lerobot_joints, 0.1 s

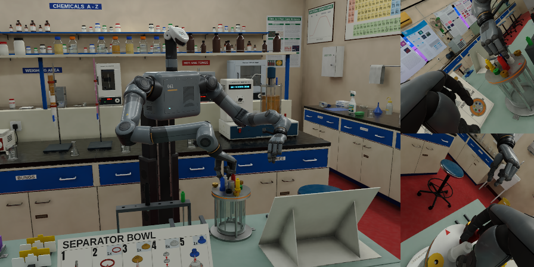R joints 33 41 -41 99 75 -66 -39, 546 -80 241, 1 1 -100, 15 99 1, 11, tips 15 27 123, 25 65 125, 6 43 70, -13 41 62. L joints 16 42 -15 100 83 -57 -44, 590 185 281, 17 -30 -94, -47 81 -35, 19, tips 16 -22 123, 26 -71 125, 6 -44 74, -13 -41 66. Torso joints 830. Base. Camera 1611 -1080 730, -76 62 -20, 63 77 -2
{"right_j1.pos": 33.1, "right_j2.pos": 40.8, "right_j3.pos": -40.6, "right_j4.pos": 99.2, "right_j5.pos": 74.6, "right_j6.pos": -65.7, "right_j7.pos": -38.9, "right_grip.pos": 11, "right_thumb_x.pos": 15.4, "right_thumb_y.pos": 27.1, "right_thumb_z.pos": 123.2, "right_index_x.pos": 25.2, "right_index_y.pos": 65.1, "right_index_z.pos": 124.6, "right_middle_x.pos": 5.6, "right_middle_y.pos": 43.3, "right_middle_z.pos": 69.6, "right_ring_x.pos": -13.2, "right_ring_y.pos": 40.6, "right_ring_z.pos": 62.5, "left_j1.pos": 16.0, "left_j2.pos": 42.0, "left_j3.pos": -14.6, "left_j4.pos": 100.1, "left_j5.pos": 82.8, "left_j6.pos": -57.4, "left_j7.pos": -44.4, "left_grip.pos": 20, "left_thumb_x.pos": 16.4, "left_thumb_y.pos": -21.8, "left_thumb_z.pos": 123.4, "left_index_x.pos": 25.7, "left_index_y.pos": -70.7, "left_index_z.pos": 125.0, "left_middle_x.pos": 5.6, "left_middle_y.pos": -43.5, "left_middle_z.pos": 74.5, "left_ring_x.pos": -13.1, "left_ring_y.pos": -40.5, "left_ring_z.pos": 66.5, "t1.pos": 829.5, "forward.pos": 0.0, "left.pos": 0.0, "turn_left.pos": 0.0}

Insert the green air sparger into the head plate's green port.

{"right_j1.pos": 33.7, "right_j2.pos": 41.9, "right_j3.pos": -39.5, "right_j4.pos": 101.5, "right_j5.pos": 75.4, "right_j6.pos": -67.3, "right_j7.pos": -37.2, "right_grip.pos": 12, "right_thumb_x.pos": 16.6, "right_thumb_y.pos": 26.3, "right_thumb_z.pos": 123.2, "right_index_x.pos": 24.9, "right_index_y.pos": 65.0, "right_index_z.pos": 124.7, "right_middle_x.pos": 5.6, "right_middle_y.pos": 43.3, "right_middle_z.pos": 74.6, "right_ring_x.pos": -13.2, "right_ring_y.pos": 40.6, "right_ring_z.pos": 66.5, "left_j1.pos": 16.0, "left_j2.pos": 42.0, "left_j3.pos": -14.6, "left_j4.pos": 100.2, "left_j5.pos": 82.8, "left_j6.pos": -57.4, "left_j7.pos": -44.4, "left_grip.pos": 20, "left_thumb_x.pos": 16.5, "left_thumb_y.pos": -21.7, "left_thumb_z.pos": 123.4, "left_index_x.pos": 25.6, "left_index_y.pos": -70.8, "left_index_z.pos": 125.0, "left_middle_x.pos": 5.6, "left_middle_y.pos": -43.7, "left_middle_z.pos": 73.7, "left_ring_x.pos": -13.3, "left_ring_y.pos": -40.7, "left_ring_z.pos": 66.4, "t1.pos": 829.5, "forward.pos": -0.1, "left.pos": 0.0, "turn_left.pos": 0.0}
